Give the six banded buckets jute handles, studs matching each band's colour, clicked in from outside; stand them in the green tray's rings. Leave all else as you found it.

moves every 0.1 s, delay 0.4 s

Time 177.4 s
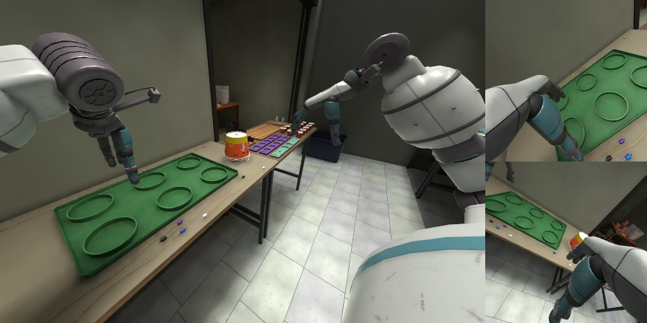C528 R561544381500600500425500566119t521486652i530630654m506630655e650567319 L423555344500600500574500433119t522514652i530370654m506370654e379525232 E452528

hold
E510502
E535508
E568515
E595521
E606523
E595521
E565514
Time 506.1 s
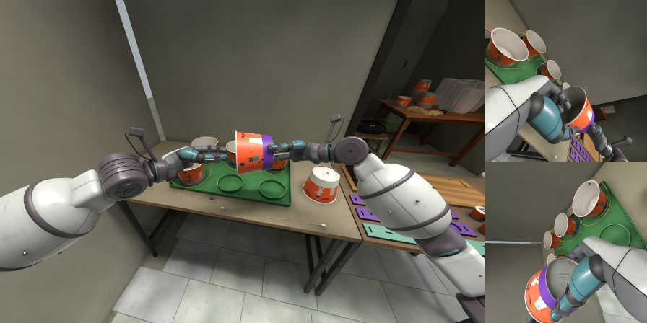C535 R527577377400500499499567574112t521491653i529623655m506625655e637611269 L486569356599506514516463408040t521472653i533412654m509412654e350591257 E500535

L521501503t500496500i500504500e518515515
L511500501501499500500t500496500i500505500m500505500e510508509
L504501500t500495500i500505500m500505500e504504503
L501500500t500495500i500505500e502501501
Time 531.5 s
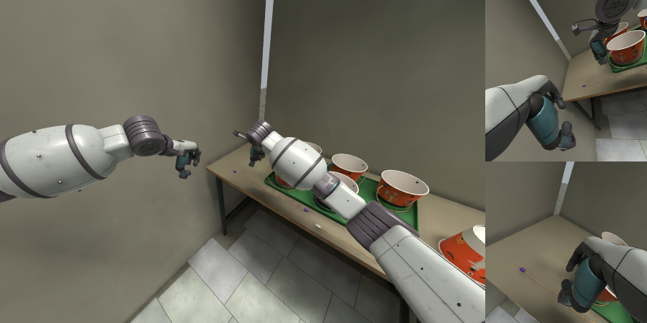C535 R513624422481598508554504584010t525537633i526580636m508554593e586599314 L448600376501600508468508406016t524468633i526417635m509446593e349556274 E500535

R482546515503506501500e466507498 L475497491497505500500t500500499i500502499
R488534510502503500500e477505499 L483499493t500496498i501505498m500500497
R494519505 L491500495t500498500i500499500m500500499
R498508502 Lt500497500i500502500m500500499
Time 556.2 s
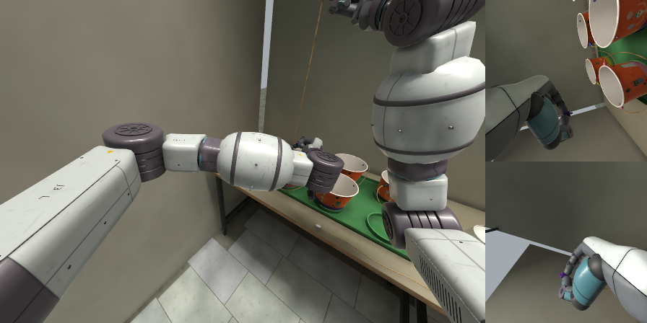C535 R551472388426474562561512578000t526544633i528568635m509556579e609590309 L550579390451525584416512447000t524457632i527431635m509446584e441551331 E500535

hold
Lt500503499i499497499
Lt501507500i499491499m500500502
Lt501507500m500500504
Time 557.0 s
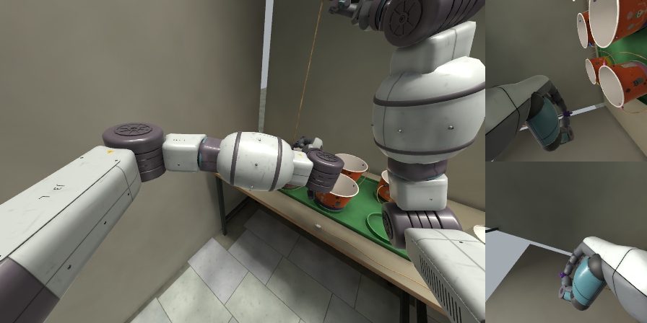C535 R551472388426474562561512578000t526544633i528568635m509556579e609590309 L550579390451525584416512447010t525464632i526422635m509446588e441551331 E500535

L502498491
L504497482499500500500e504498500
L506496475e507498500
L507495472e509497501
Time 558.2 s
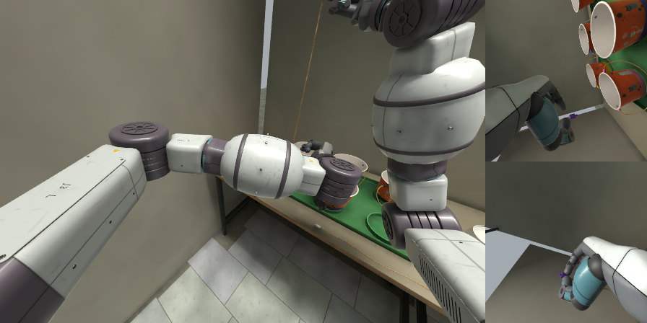C535 R551473388426475562561513578000t526544633i528568635m509556579e609590309 L553577379451526583416512447010t524463633i526420636m509446593e445550331 E500535

L496504515500500499500
L496504518e495500500
L496504517
L497502514
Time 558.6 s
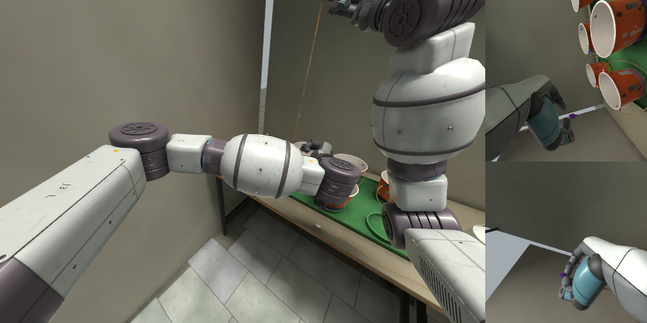C535 R551473388426474562561512578000t526544633i528568635m509556579e609590309 L553578380451526583416512447010t524463633i526420636m509446593e444550331 E500535

L498501509
L499500506
L499500503
hold
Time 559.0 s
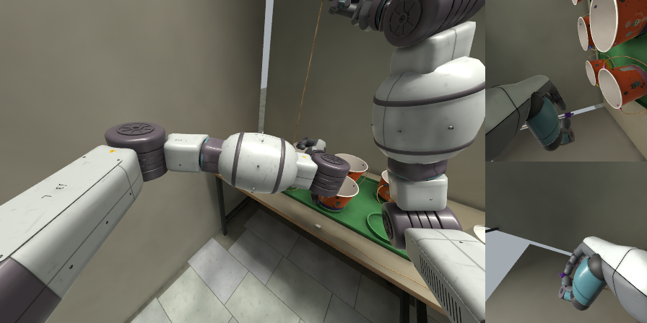C535 R551472388426475562561512578000t526544633i528568635m509556579e609590309 L551579387451526583416513447010t524463633i526420636m509446593e442551331 E500535

hold
Li500502500
L500500501t500497500i501505500
hold
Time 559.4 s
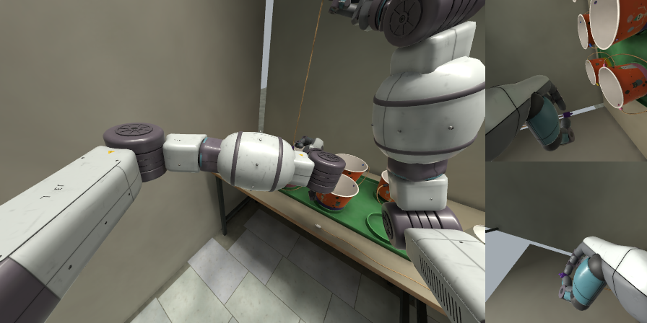C535 R551472388426474562561512578000t526544633i528568635m509556579e609590309 L551579389451526583416513447009t524463633i526420636m509446593e442551331 E500535

Lt500496500i501505500
Li500505500
Lt499497500i500505500
Lt499497500i500505500
Lt500497500i501505500
Lt500499499i500502499
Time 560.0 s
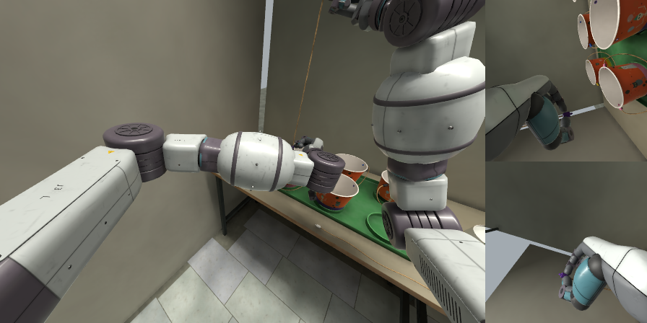C535 R551472388426474562561512578000t526544633i528568635m509556579e609590309 L551579389451526583416513447003t525460633i527426636m509446593e442551331 E500535

Lt501496498i501504497m500500497
Lt501493496i501507495m500501496
Lt502492496
Lt501491496i501508496m500500496
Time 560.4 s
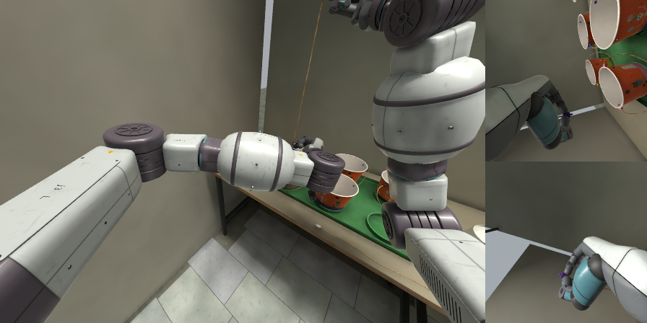C535 R551472388426474562561512578000t526544633i528568635m509556579e609590309 L551579389451526583416513447000t524458634i527430636m509446593e442551331 E500535

Lm500500496
Lm500500496
Li501507497m500500496
Lt502491496m500500496
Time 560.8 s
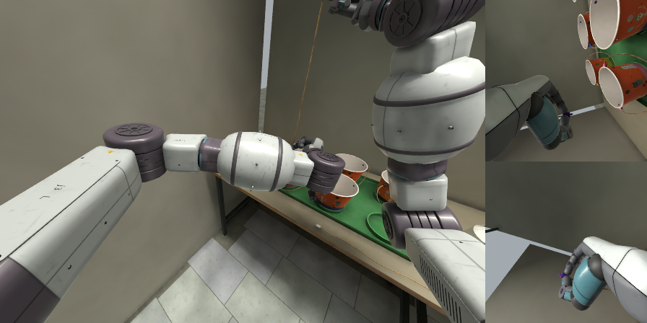C535 R551472388426474562561512578000t526544633i528568635m509556579e609590309 L551579389451526583416513447000t524457633i527431634m509447589e442551331 E500535

hold
Lm500500496
hold
hold
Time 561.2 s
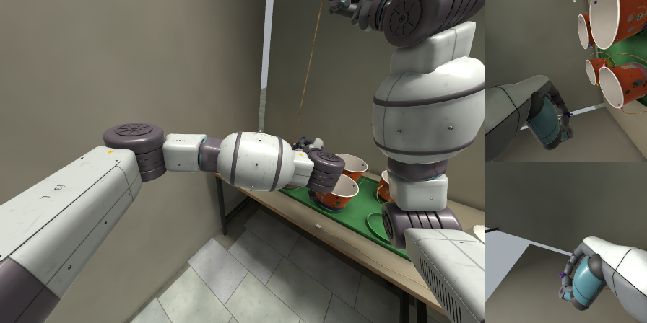C535 R551472388426474562561512578000t526544633i528568635m509556579e609590309 L551579389451526583416513447000t524457633i528432634m509446584e442551331 E500535

Lm500498499
hold
hold
R499509504499499498500 L496499497498498499500
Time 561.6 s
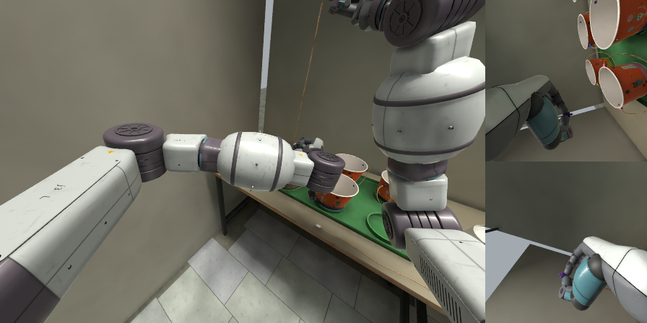C535 R551472388426474562561512578000t526544633i528568635m509556579e609590309 L551579389451526583416513447000t524457633i528432634m509446579e442551331 E500535

R498519509497497495500 L490497494495497497500
R498532518494494491500 L481499489491494493500e487502499
R496541524491491487500 L472501485486491490500
R494550528489490484500e524496486 L465504482483488487500
R494554527489489482500 L460506482482486485500
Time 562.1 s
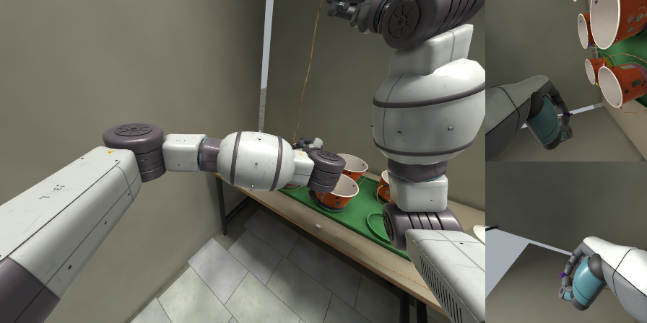C535 R550477390424478561560512579000t526544633i528568635m509556579e610591308 L549579388450530581418513445000t524457633i528432635m509444579e440551330 E500535

R493557522489488480500 L458507485482486484500
R492559515489488479500 L458506489482486483500e466521491
R492559506490488479500 L457504493483486481500
R492559497491488479500 L457504497484486481500
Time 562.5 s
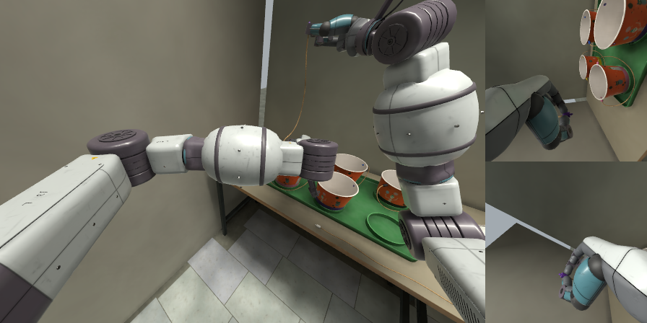C535 R548498400414504551551511585000t526544633i528568635m509556579e619590302 L535581380447556564430513430000t524457633i528432635m509444579e430557329 E500535

R492558488493488479500 L457505502485486481500
R491556481494488479500e517498486 L458505506487487480500e461521481
R491554474495489480500e518498484 L459506508489488480500e461519479
R491552470496489480500 L459505510490488481500e463519478
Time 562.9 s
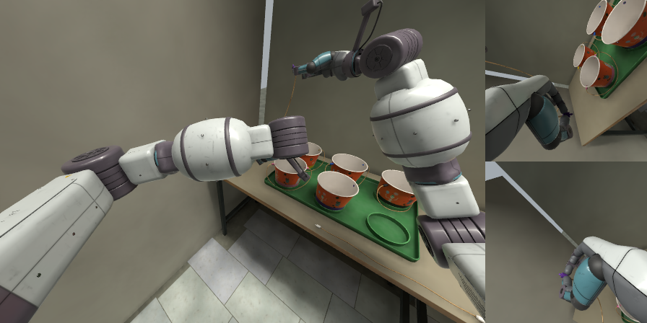C535 R544524403413536533539510591000t526544633i528568635m509556579e626589298 L517584375457582537448510415000t524457633i528432635m509444579e415566323 E500535

R491552469496489480500 L460506511490488481500e465520476
R491552470497489480500 L461506511492488480500e465519474
R490555476498489480500 L459507507493488479500
R489558483499489479500 L456508502493488478500
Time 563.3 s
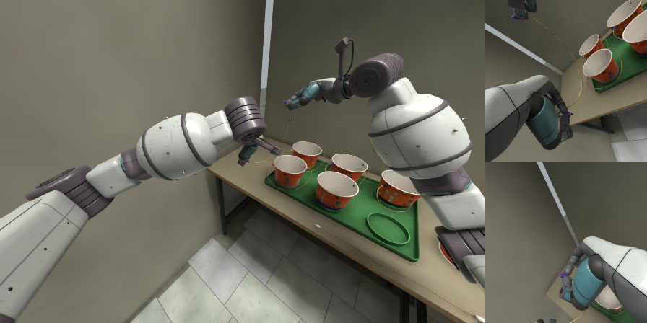C535 R541549392424563517527506596000t526544633i528568635m509556579e633589291 L500587377479597515467507406000t524457633i528432635m509444579e399575315 E500535

R488556490500489479500 L456507499495488478500
R489554494500489480500 L459508497496488479500
R491541496500491484500 L469507496497491483500
R495526498501494490500 L480504497498494489500
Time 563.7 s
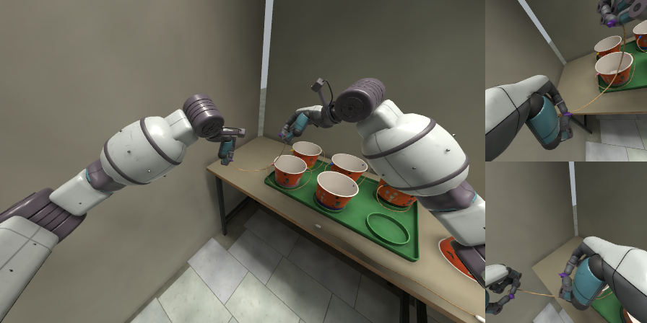C535 R537573381444583505513502599000t526544633i528568635m509556579e637591287 L484590380508600502486503401000t524457633i528432635m509444579e383584301 E500535

R499513499501498495500 L492502499499497495500
hold
L501500500
Lt503490495i501506498m500500499
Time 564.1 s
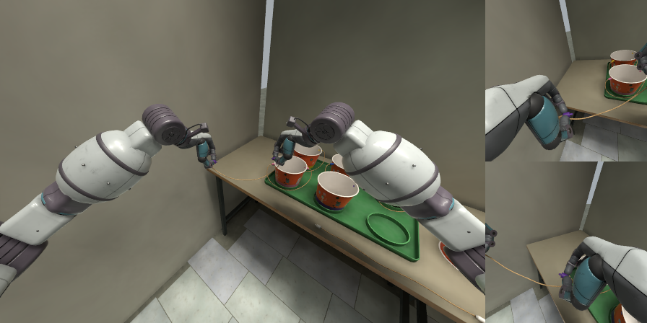C535 R535592379464593500500500600000t526544633i528568635m509556579e635593288 L472592378533594501500501400000t524457633i528432635m509444579e371591287 E500535

hold
hold
Li501508497
hold
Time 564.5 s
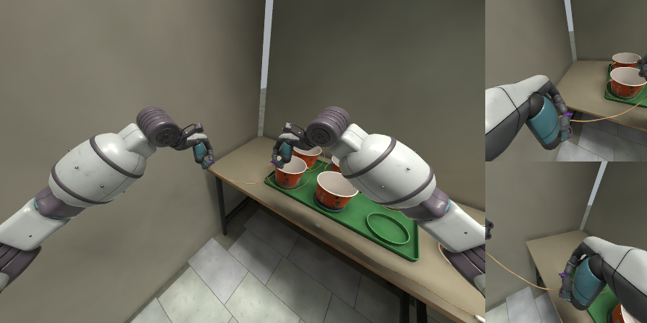C535 R535593379466594500500500600000t526544633i528568635m509556579e635593287 L471593378534594500501500400000t524457633i527432635m509444579e370592286 E500535

Rt501508497i501491495
hold
hold
hold
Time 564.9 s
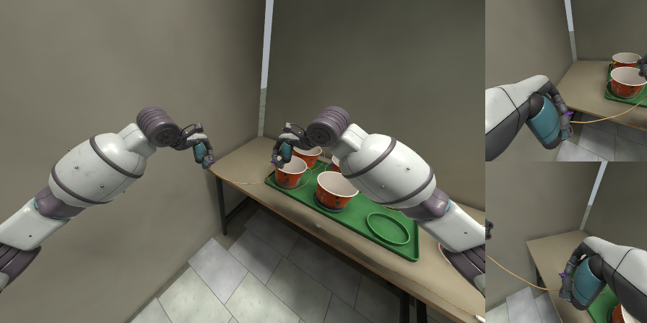C535 R535593379466594500500500600000t526544633i528568635m509556579e635593288 L471593378534594500501500400000t525456632i527432636m509444578e370592286 E500535

hold
B500500493
B500501478
B501501460
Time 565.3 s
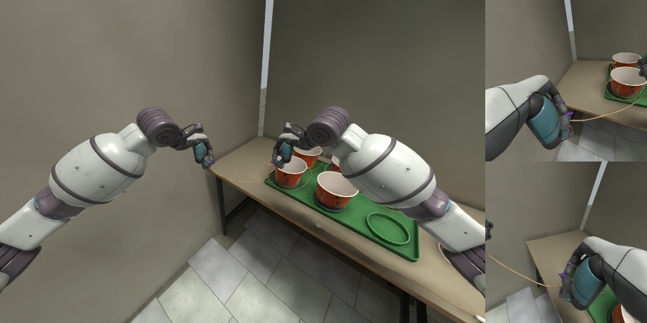C535 R535593379466594500500500600000t525544633i528568635m509556579e635593288 L471593378534594500501500400000t525456633i527432636m509444578e370592286 E500535

B501501446
B501501440
B501502442
B501501451
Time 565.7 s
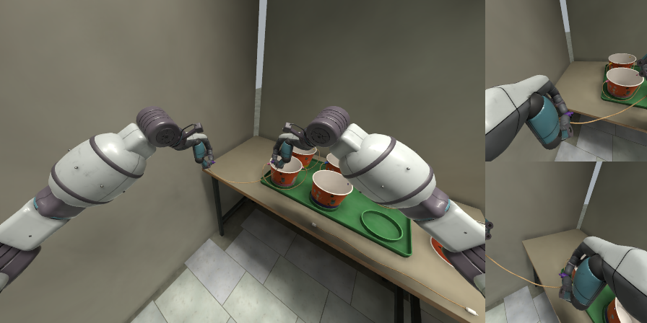C535 R535593379466594500500500600000t525544633i528568635m509556579e635593288 L471593378534594500500500400000t525456633i527432636m509444578e371592286 E500535

B501501467
B501501485
hold
hold
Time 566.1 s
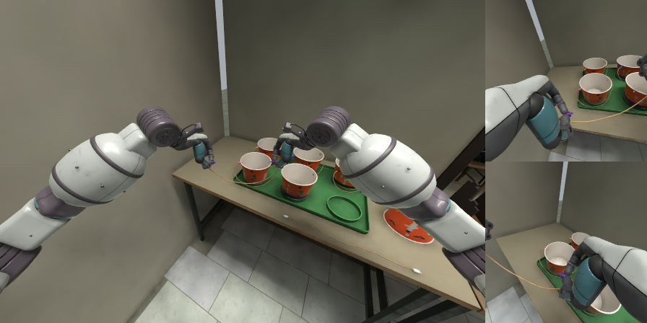C535 R535593379466594500500500600000t525544633i528568635m509556579e635593287 L471593378534594500500500400000t525456633i527432636m509444578e370592286 E500535

hold
hold
hold
hold
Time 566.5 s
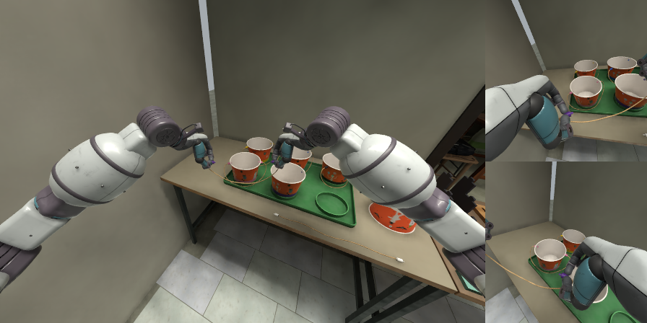C535 R535593379466594500500500600000t525544633i528568635m509556579e635593287 L471593378534594500501500400000t525456633i527432636m509444578e370591286 E500535

hold
hold
R507503499 L508503498500498500500
R516508499501501499500 L518507496501496500500
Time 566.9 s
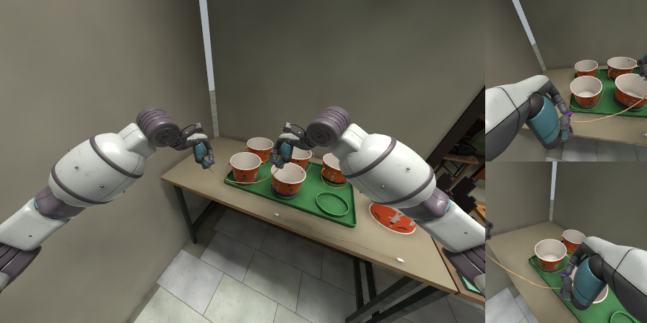C535 R535593379466594500500500600000t525544633i528568635m509556579e635593288 L471593378534594500501500400000t525456633i527432636m509444578e370592286 E500535

R530515498 L533514492501493500500t501491496i502508495
R540519498502501499500 L545519489501490500500
R548523497502502499500 L554523487501488500500
R551524497502502499500 L557524487502487501500e546522522
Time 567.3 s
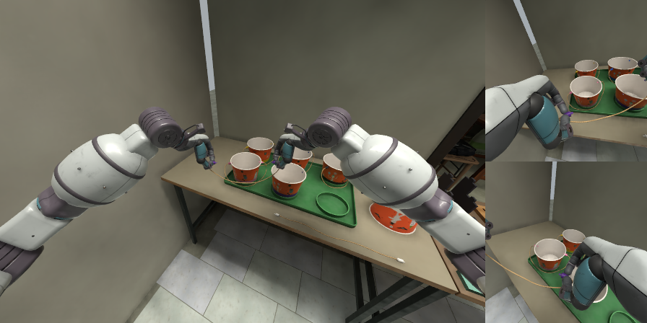C535 R538595378467594501501499600000t525544633i528568635m509556579e637593285 L475594377534594502503501400000t525456633i527432636m509444578e372593287 E500535

R552523497502502498500 L558523487502486501500e551520522
R551521497503502498500 L558521487502486501500e556520521
R551519496503502498500 L558520486502486501500e561520520
R551520496502502498500e524483464 L558520486502486501500e563518517
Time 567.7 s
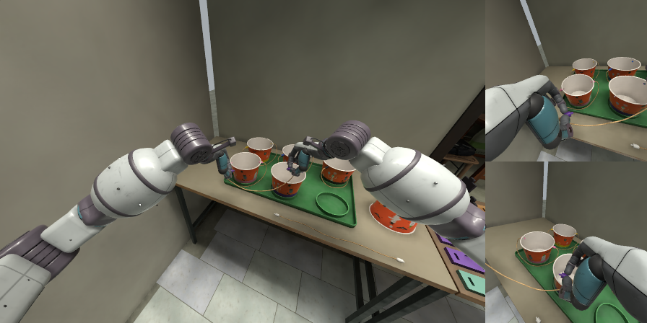C535 R557604377468595504503496600000t525544633i528568635m509556579e648593270 L495603373533594509520502402000t525456633i528432636m509444578e388602295 E500535

R548521497502502499500e520483467 L555520487502488501500e560516512
R542524497502502499500e516486471 L548522489501489501500e554514507
R530523498 L535521491501492500500e539511503
R519516499501501499500 L522515495501495500500
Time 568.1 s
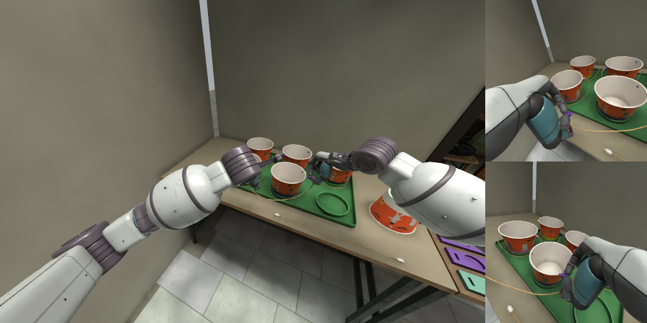C535 R579612376471595509505493600000t525544633i528568635m509556579e660587254 L520612368530594518540505408000t525456633i528432635m509444578e413611303 E500535

R508509500 L509508498
hold
hold
hold
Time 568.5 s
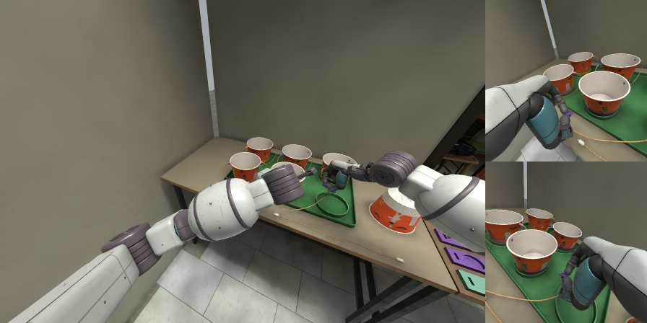C535 R592621376473596511507491599000t525544633i528568635m509556579e664583245 L535620364527593523551507414000t525456633i528432635m509444578e430615305 E500535

hold
hold
hold
hold
R499500505 L499501506500501501500
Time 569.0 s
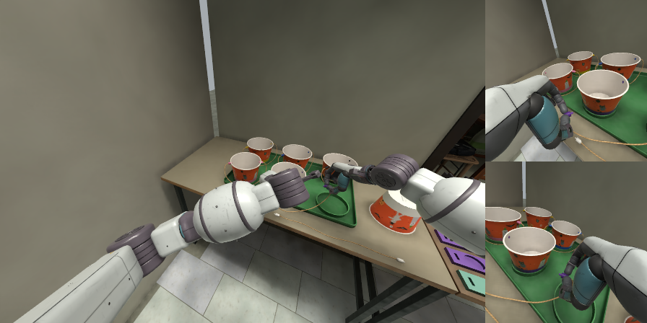C535 R593622376473596511507490599000t525544633i528568635m509556579e665583245 L536621364527593523551507414000t525456633i528432635m509444578e431616305 E500535

R497501512500499499500 L497502513500503502500
R495504522501497498500 L495503523500505504500
R493505530501496498500 L493504530500507506500e490486508
R492505535501497498500 L492504535501508506500e489483509
R493504536501497498500 L491504536501507505500e490485508
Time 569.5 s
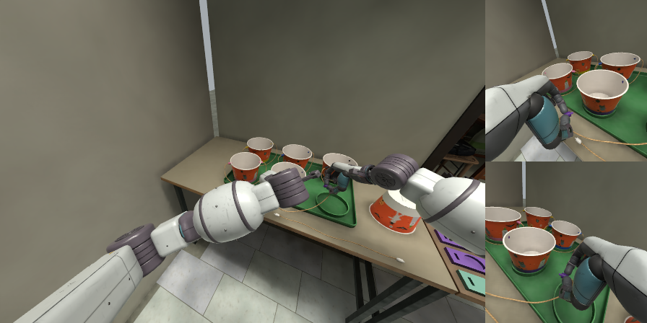C535 R593622377473596511507490599000t525544633i528568635m509556579e663585247 L536621366526594523550507414000t525456633i528432635m509444578e430615306 E500535

R493504533501498499500 L492504534501505503500e494489506
R493502531 L493503531e496491505
R494501529 L493501529501501500500
R495502526501500499500 L494501527
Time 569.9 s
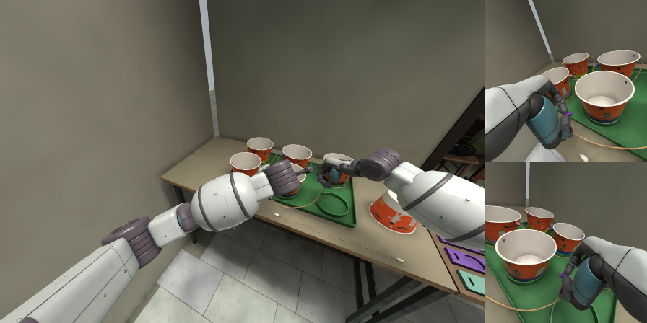C535 R590624390475596511502489599000t525544633i528568635m509556579e656591259 L533623378520596521540511409000t525456633i528432635m509444578e427609309 E500535

R496502519 L495501520500500500500
R497501512 L497501512
R499499505 L499500505
R500499501
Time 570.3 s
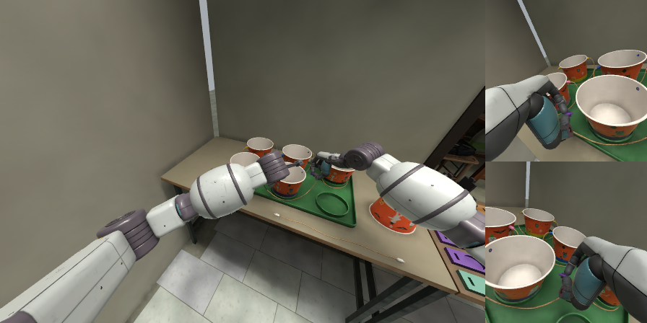C535 R588625403475596511500489599000t525544633i528568635m509556579e648595269 L529624392519596520537512408000t525456633i528432635m509444578e426605311 E500535

hold
L500500500
hold
hold
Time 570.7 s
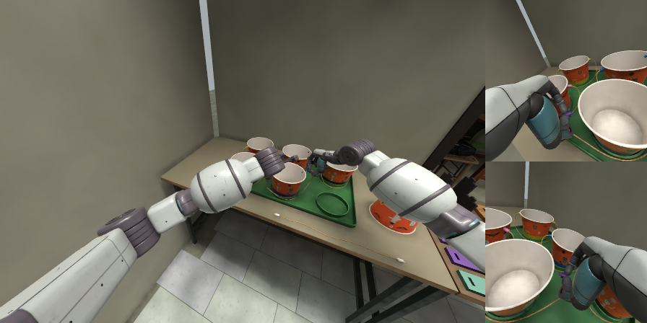C535 R587625408476596511500488599000t525544633i528568635m509556579e646596272 L528624396519596520537512408000t525456633i528432635m509444578e426605311 E500535

R500500500
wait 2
R496501500500500501500 L503502501
R493503499 L507504501500499499500
R492504499 L509506501
R492503499500500501500 L508505501501498499500
